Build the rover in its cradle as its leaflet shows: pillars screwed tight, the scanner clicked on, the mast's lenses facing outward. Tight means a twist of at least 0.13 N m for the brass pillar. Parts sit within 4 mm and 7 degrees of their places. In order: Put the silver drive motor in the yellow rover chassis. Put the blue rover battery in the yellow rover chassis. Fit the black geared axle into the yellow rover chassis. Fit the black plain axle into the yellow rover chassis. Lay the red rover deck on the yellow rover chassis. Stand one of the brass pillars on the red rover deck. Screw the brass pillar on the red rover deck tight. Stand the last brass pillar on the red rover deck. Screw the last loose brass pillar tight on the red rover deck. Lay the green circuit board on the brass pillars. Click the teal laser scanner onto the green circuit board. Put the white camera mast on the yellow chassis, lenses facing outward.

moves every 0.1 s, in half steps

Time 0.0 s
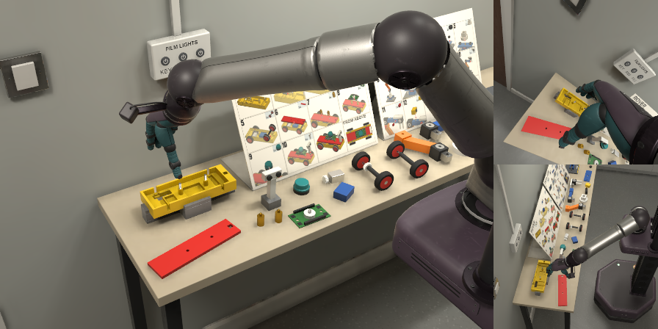C535 R454654479500600500449500586096t515488623i521606624m504606625r487607622l472604602e547574422

R502498500
R504496499
R504488499e498492500
R504476499e498480498
R502462500e498466498
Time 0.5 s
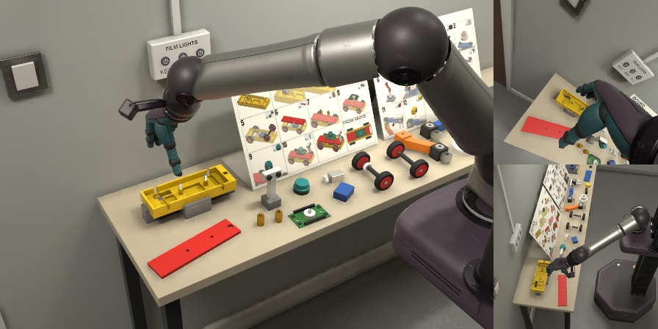C535 R454652479500600500449500586096t515488623i521606624m504606625r487607622l472604602e547572422

R502452500e498456498
R502440500e500448500
R504432499e502442502
R504432499e502442502
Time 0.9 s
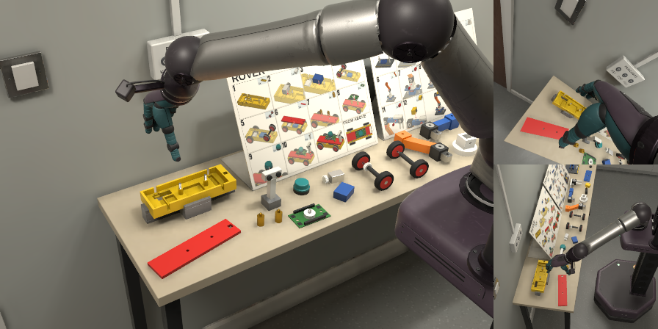C535 R454643479500600500449500586096t515488623i521606624m504606625r487607622l472604602e547564422

R504436499e500444500
R502440500e498446500
R502444500e498448498
R502444500e498448500
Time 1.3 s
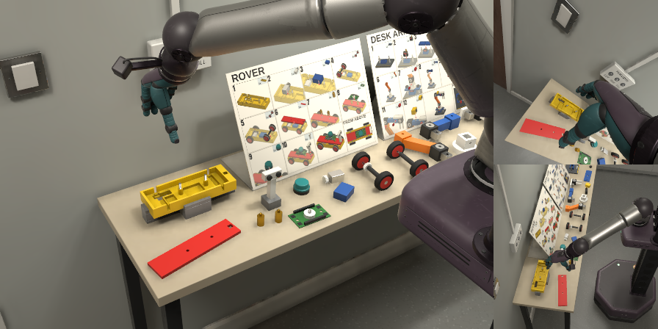C535 R454635478500600500449500586096t515488623i521606624m504606625r487607622l472604602e548555422

R504446499e498448498
R504442499e498446500
R504444499e498446498
R502442500e498446498
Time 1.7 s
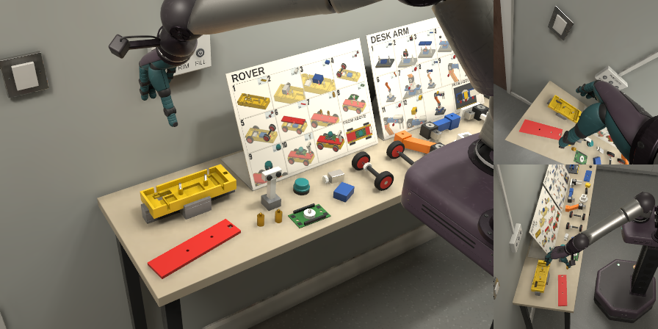C535 R454625478500600500449500586096t515488623i521606624m504606625r487607622l472604602e548546422

R502442500e498446498
R502444500e498446498
R504440501e498444500
R504442501e498444500
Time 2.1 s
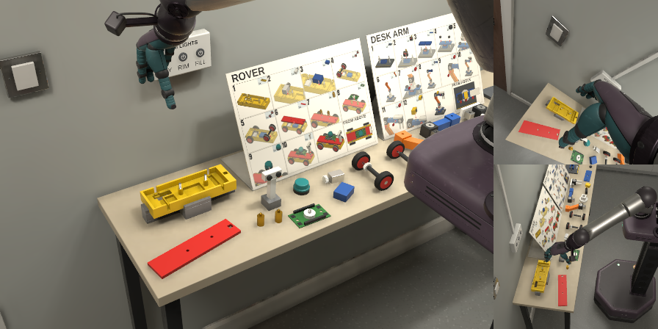C535 R454617478500600500449500586096t515488623i521606624m504606625r487607622l472604602e548537422

R504440499e498444500
R504440499e498444500
R504442499e498446498
R504442499e498446498
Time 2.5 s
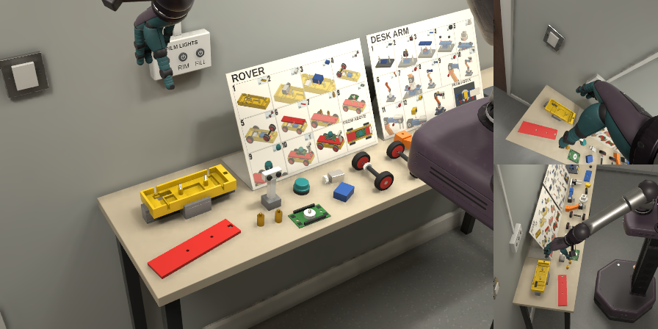C535 R454606479500600500449500586096t515488623i521606624m504606625r487607622l472604602e548528422

R504444499e498446498
R502448500e496448499
R502456500e493452497
R502468500e494466499
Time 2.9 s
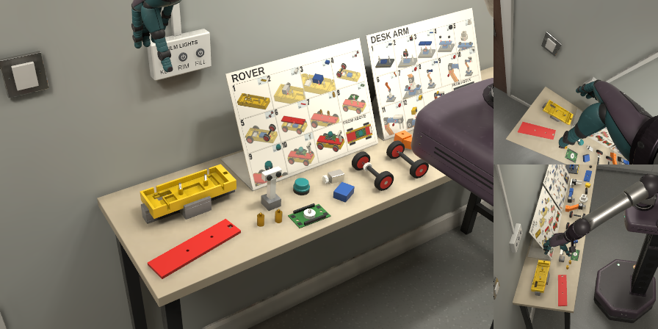C535 R453598479500600500449500586096t515488623i521606624m504606625r487607622l472604602e547519422

R504482499
hold
hold
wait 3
Ri499500500m500493500r500499500
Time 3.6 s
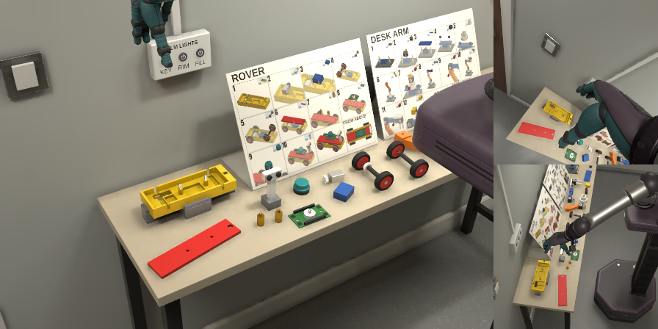C535 R454597479500600500449500586096t515488623i521606624m504606625r487607622l472604602e547516422

Ri497500500m500467494r500480501l501492504
Ri495500500m501444473r501448487l503463506
Ri495500500m502449457r502437457l507439486
Rm501471460r502457447l506446461
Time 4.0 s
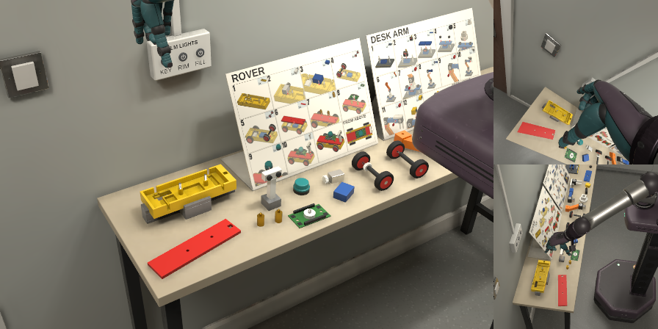C535 R454597479500600500449500586079t515488623i517605624m505560610r488569617l473580609e547516422

Rm501491478r502485460l505472455
Rr501498486l501496473
Rm500500494r500500498l500500491
Rr500500498
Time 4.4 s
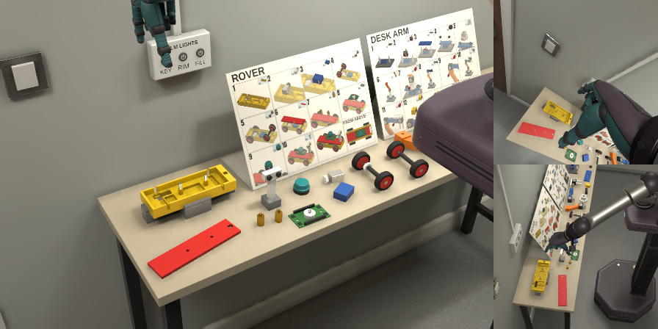C535 R454597479500600500449500586071t515488623i515605624m506543578r490539569l479539564e547516422

R506500501t500505502i500490502r500501497l500500496
R516510507t500512502i500483502
R530524519t500511501i500484501
R553548533t500512500i500489500
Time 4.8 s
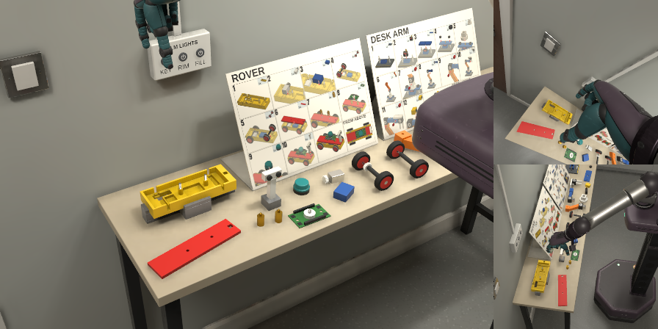C535 R455599480500600500449500586054t515498625i515590626m506544574r490540567l479539560e547516422

R571568548500502500500t500509500i500489500
R588586560t500511500i500488500
R595594567500504502500t500512500
R599598568t500510500
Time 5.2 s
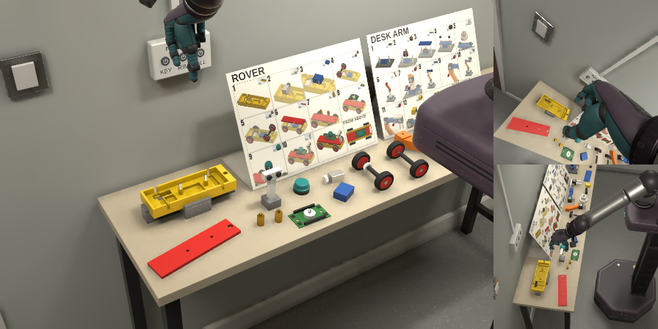C535 R467611488500600500450500586035t515510625i515577626m506544574r490540567l479539560e548515424

R601600570t500499500
R603600569500502500500t500507499i501488498m500500499r500500498l500500499
R604600571t500503500i500499500m501500500r500500499
R601600570500504500500
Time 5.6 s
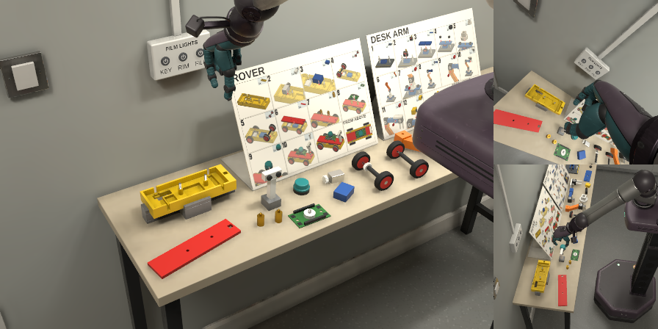C535 R483628499500600500451500587024t515517624i516570625m506544573r490540565l478539559e545516430

R601600570t500501500m500500501r500500501
R601600570l501500501
R603600569500502500500
R603600569500502500500
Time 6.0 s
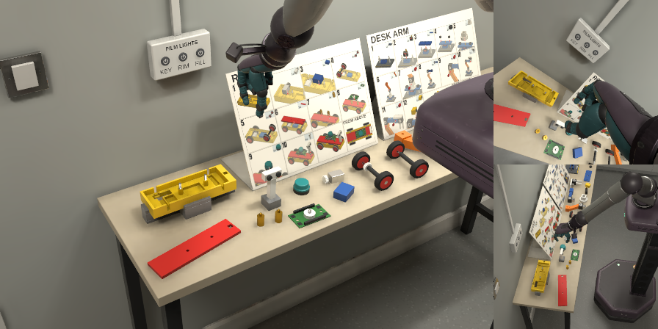C535 R499644510500600500452500588026t515518624i515575625m506544574r490540566l479539560e538521442

R603600569500504500500
R601600568
R601600568
R601600570500502500500e470584609
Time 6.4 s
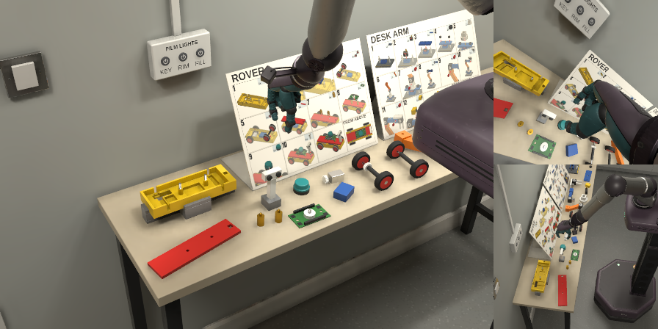C535 R513659520500600500453500589026t515518624i515575625m506544574r490540566l479539560e533531459

R601600570
R601600570500504502500
R601600570
R603600569
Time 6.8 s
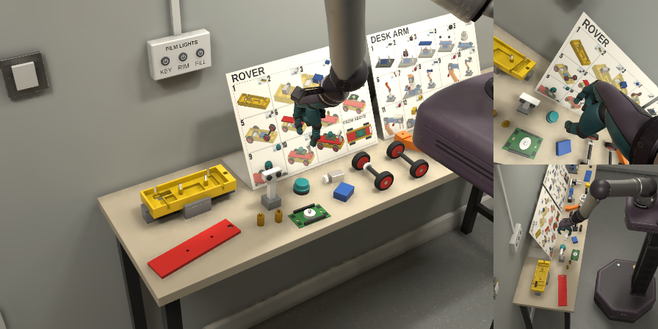C535 R529675531500600500455500589026t515518624i515575625m506544574r490540566l479539560e530546477

R601600568500502500500e516610605
R594594563500502500500e522606592
R585584556
R569566545500502500500
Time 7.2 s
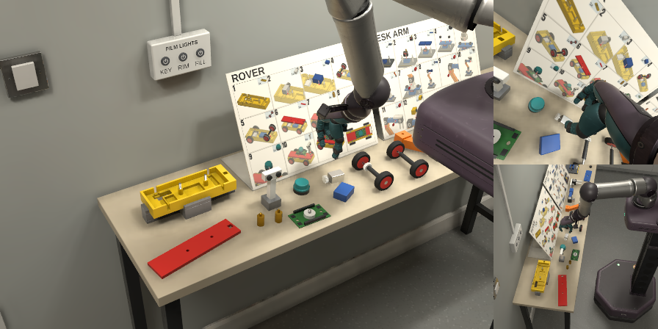C535 R544691542500600500456500590026t515518624i515575625m506544574r490540566l479539560e533563493

R553548533
R532528519
hold
hold
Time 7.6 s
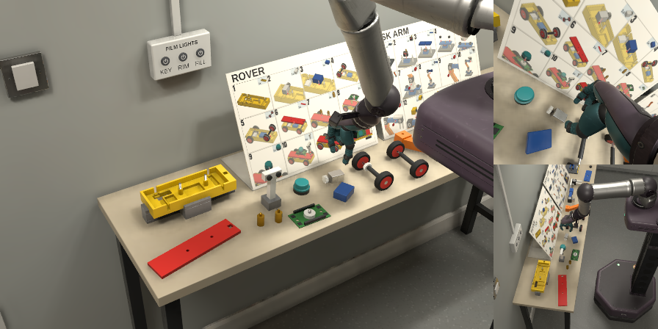C535 R553699547500600500456500590026t515518624i515575625m506544574r490540566l479539560e537570499

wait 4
R504498499
hold
hold
R502518498500506502500
R501538494500510502500
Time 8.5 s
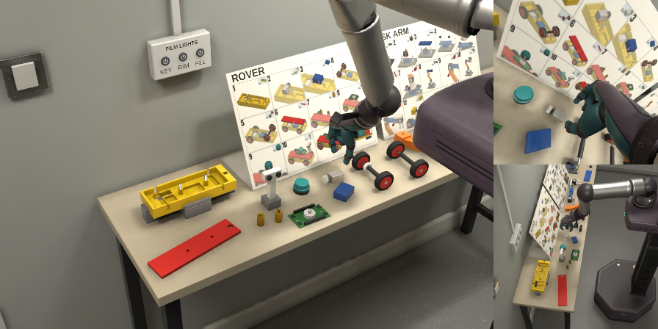C535 R553700548500600500457500590026t515518624i515575625m506544574r490540566l479539560e537570499

R501560492500510500500
R501566496
R502560498
R502546500e499548496
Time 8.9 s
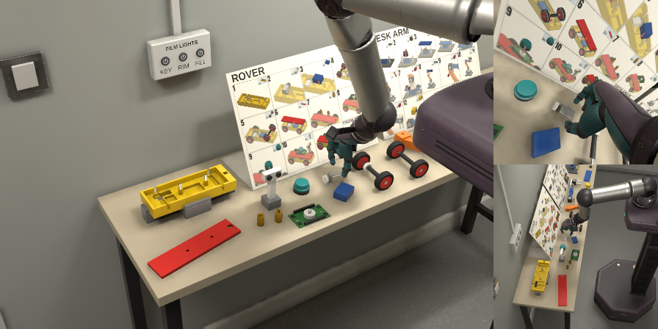C535 R553709547500600500461500592026t515518624i515575625m506544574r490540566l479539560e536579499

R502526500
hold
hold
hold
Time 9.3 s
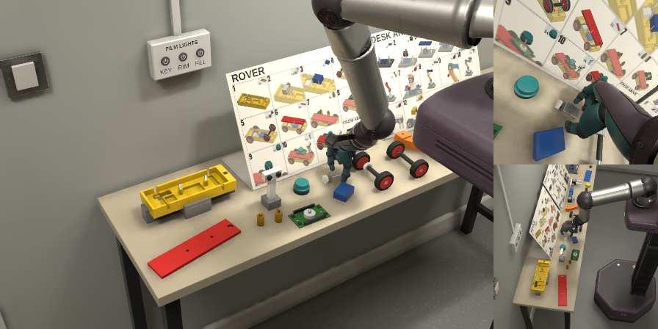C535 R553713547500600500461500592026t515518624i515575625m506544574r490540566l479539560e536583498

Rt500505500i500495500
hold
Rt500505500i500495500
Rt499504500i499495500
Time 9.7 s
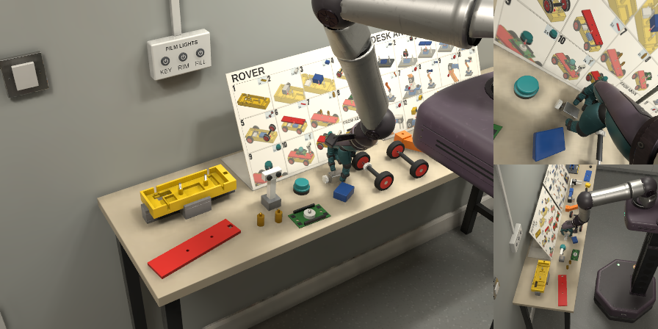C535 R553713547500600500461500592019t516523624i516570626m506543574r490540566l479539560e536583498

Rt499504500i499495500
Rt500504500i500494500
Rt500504500i500494500
Rt500504500i500494500
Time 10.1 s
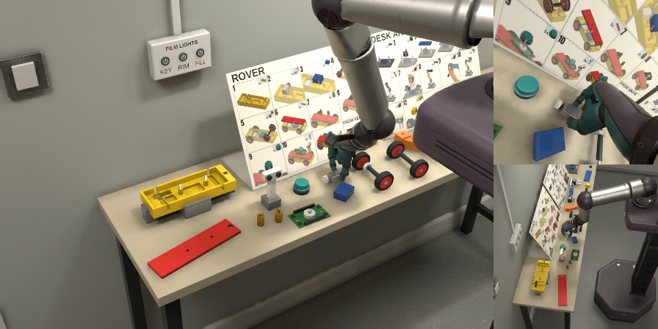C535 R553713547500600500461500592012t515527625i515564626m506543574r490540566l479539560e536583498

Rt500505500i500496500
Rt500504499i501494498r500500499l500500499
Rt501510497i502488496m500500497r500500497l500500498
Rt501516495i503482494l500500497
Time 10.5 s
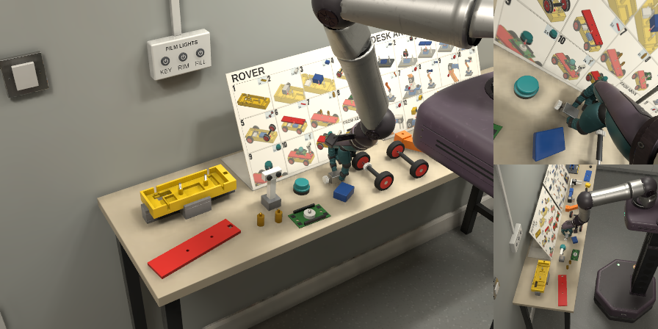C535 R553713547500600500461500592010t515528624i515562625m506544573r490540565l479539559e536583498

Rt502518494m500500497r500500497
Rt502519494i503483494m500500497r500500497l501500497
Rt502518495m500500497r500500497
Rm500500497r500500497l501501498
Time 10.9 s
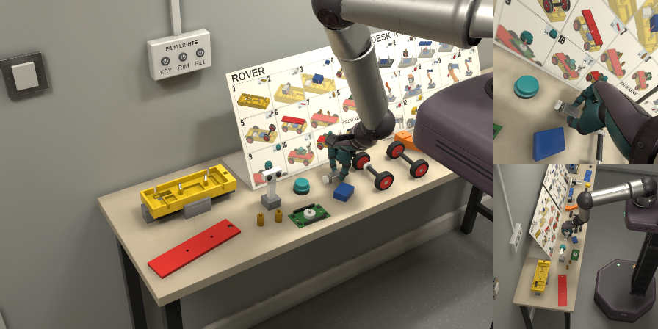C535 R553713547500600500461500592009t515529624i516562626m506544570r490540562l479539556e536583498

Rm500500497r500500497l500500498
hold
Rm500500497r500501497l500500498
R502490500
R502476500m500500497l500501498
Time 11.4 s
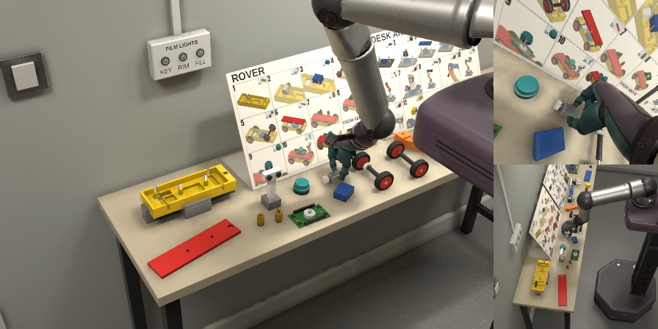C535 R553712547500600500461500592009t515528624i516562626m506544565r491541557l479540552e536583498

R496454490500508502500
R486432476500520502500m500501498r499501499l500501499
R472414454500538500500
R460404436500552500500e439406381
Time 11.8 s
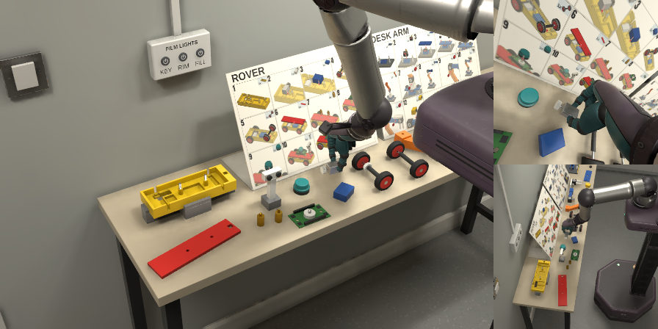C535 R550702543499600500473500596010t515528624i516562626m506545563r490542557l478541551e533574494

R452402421500564498500r500502499l500501499e434410343
R449404416500570498500
R449410416500568500500
R454420421500562500500
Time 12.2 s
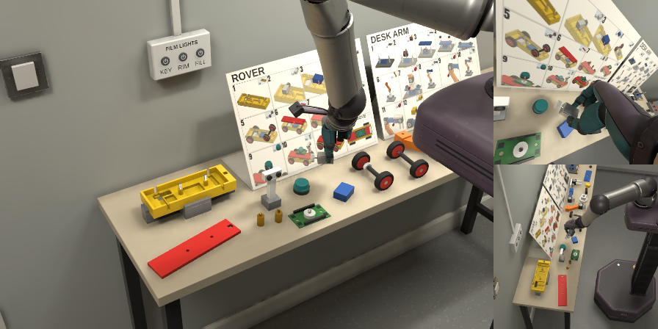C535 R543688532500600501505499600010t515528624i516562626m506545563r490543556l478542550e523560468

R460434434500552500500
R469450451498540500500
R478466467498526500500
hold
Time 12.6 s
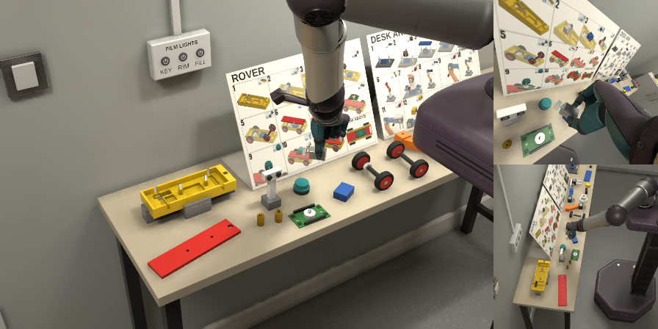C535 R536679523500600500530500595010t515528624i516562626m506545563r490543556l478542550e520559442

R497492494500506500500
R502496498
hold
hold
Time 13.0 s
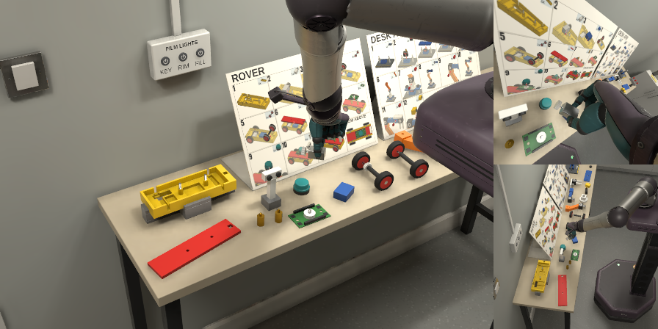C535 R536678522500600500532500595010t515528624i516562626m506545563r490543556l478542550e520560439

hold
hold
B501503500
B505511500
B510524500
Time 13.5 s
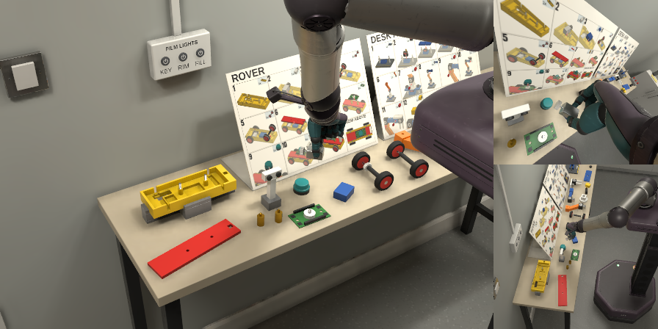C535 R534678522500600500532500595010t515528624i516562626m506545563r490543556l478542550e518560438

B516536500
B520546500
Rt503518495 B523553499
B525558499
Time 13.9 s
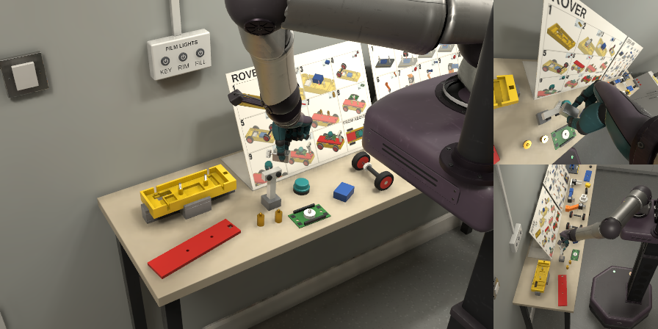C535 R512678519500600500532500595010t516528624i516562626m506545563r490543556l478542550e499560436

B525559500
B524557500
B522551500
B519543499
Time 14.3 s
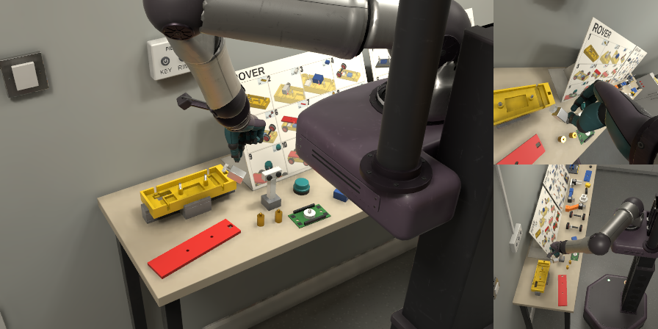C535 R487678516500600500532500595000t517539622i518550622m506545563r490543556l478542550e474560433

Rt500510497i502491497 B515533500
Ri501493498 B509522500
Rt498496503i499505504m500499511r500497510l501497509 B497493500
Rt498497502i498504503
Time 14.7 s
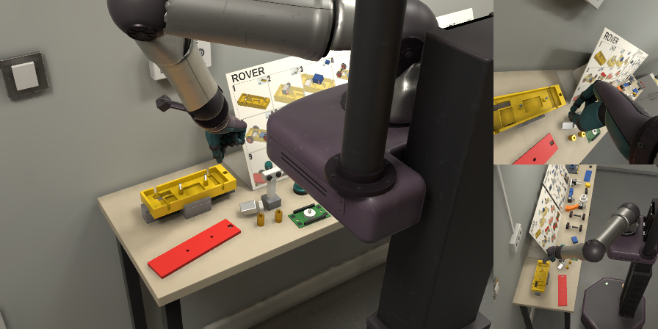C535 R481679515501600500532499595000t516538623i517553625m506544568r490541561l479539555e465559432

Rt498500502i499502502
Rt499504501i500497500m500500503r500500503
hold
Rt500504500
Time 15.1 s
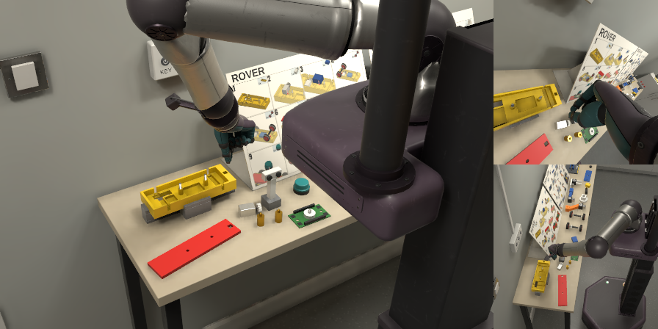C535 R483679516500600500532500595000t515540625i517553626m506544574r490540566l479539559e468560432

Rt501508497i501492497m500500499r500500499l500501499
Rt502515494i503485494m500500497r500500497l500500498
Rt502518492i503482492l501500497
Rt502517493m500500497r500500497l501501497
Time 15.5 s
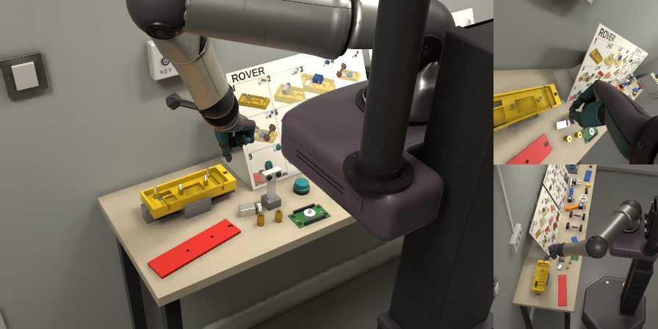C535 R484678516500600500532500595000t515542624i519551625m506544572r490540564l479539558e468560432

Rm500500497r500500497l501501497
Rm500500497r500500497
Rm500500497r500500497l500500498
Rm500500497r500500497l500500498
